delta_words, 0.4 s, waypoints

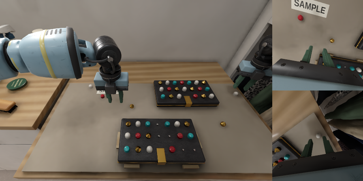R 498 411 425, -1 100 1, 94 1 -34, 34. L -82 385 324, 0 100 -1, 100 0 -1, 34. Base. Head 0 46. Camera 477, 0 72 70, 100 0 0

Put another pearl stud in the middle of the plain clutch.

R right 0 L left 106 up 1 away 102 tipleft 1 B500500500
